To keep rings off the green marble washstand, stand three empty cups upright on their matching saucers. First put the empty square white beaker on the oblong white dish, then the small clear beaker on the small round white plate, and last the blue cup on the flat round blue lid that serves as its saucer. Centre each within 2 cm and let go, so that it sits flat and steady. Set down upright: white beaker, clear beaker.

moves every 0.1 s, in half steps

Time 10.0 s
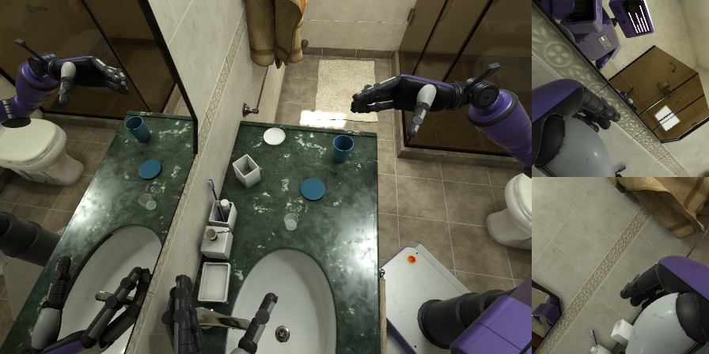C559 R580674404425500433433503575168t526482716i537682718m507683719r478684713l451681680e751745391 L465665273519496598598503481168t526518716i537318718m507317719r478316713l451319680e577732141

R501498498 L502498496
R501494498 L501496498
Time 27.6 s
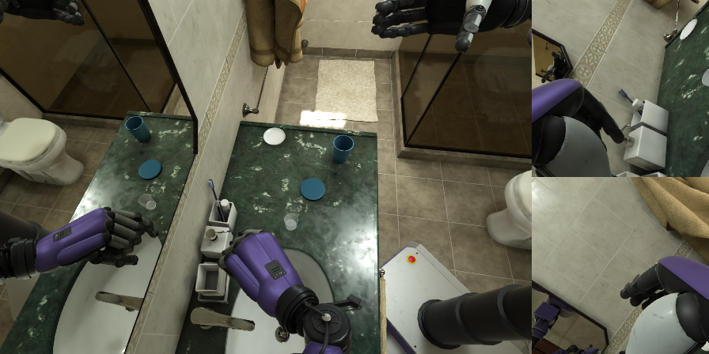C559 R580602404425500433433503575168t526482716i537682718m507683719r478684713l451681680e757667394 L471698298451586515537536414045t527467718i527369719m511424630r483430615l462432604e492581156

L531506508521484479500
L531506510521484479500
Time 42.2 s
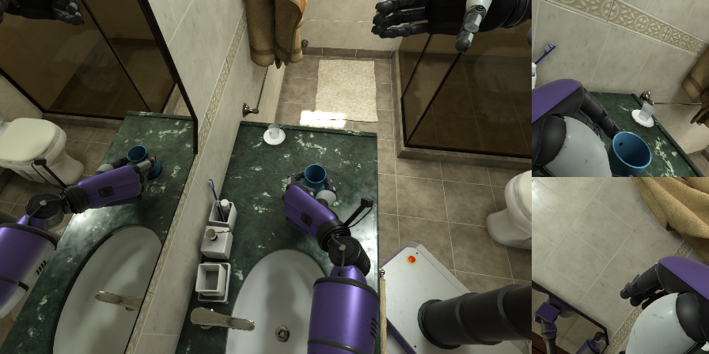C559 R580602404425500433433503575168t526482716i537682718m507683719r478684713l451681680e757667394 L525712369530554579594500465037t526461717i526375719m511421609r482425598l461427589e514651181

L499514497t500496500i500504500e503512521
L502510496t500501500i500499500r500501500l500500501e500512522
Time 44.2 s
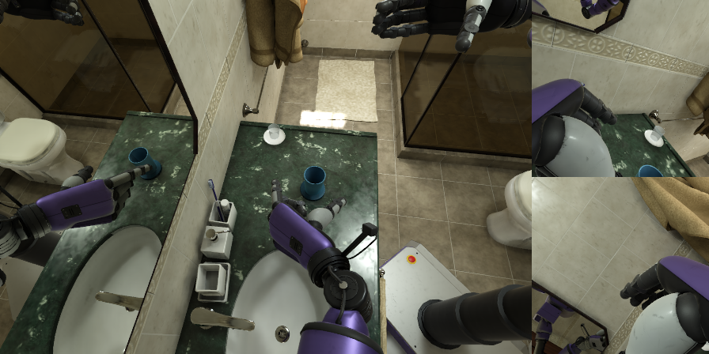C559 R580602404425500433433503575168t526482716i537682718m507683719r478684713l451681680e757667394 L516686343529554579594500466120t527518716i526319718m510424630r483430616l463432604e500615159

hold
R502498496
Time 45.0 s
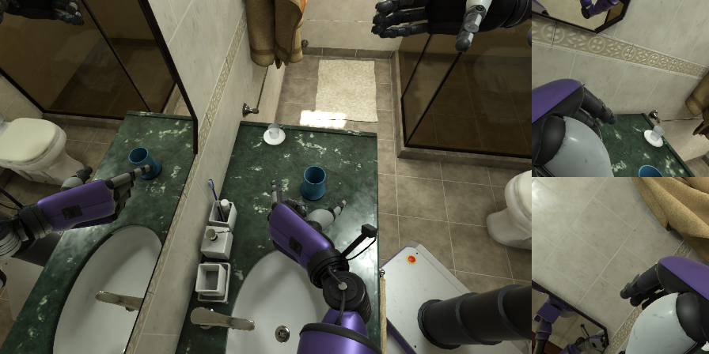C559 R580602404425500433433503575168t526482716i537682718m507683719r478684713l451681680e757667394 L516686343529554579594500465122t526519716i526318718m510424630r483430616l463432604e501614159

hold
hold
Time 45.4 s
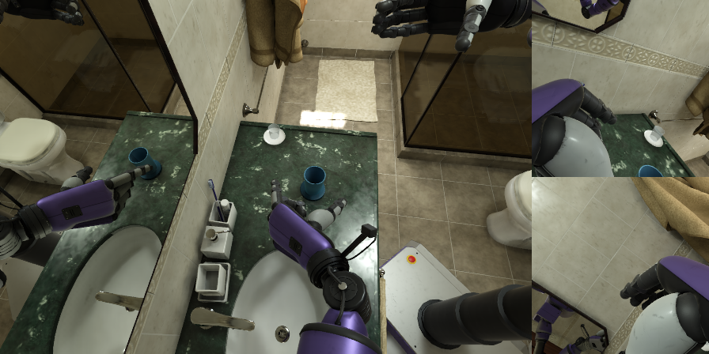C559 R580602404425500433433503575168t526482716i537682718m507683719r478684713l451681680e757667394 L516686343529554579594500465122t526519716i526318718m510424630r483430616l463432604e501614159

hold
hold
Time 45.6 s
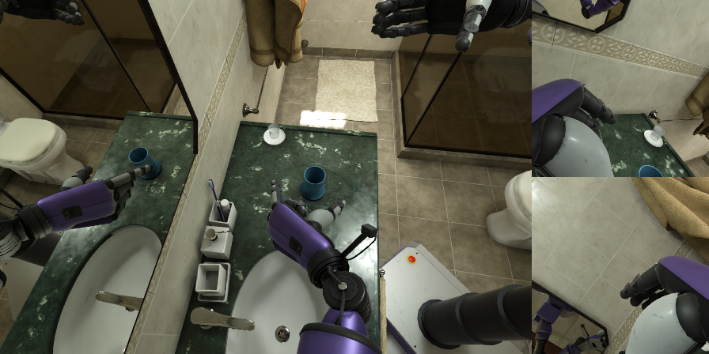C559 R580602404425500433433503575168t526482716i537682718m507683719r478684713l451681680e757667394 L516686343529554579594500465122t526519716i526318718m510424630r483430616l463432604e501614159

done
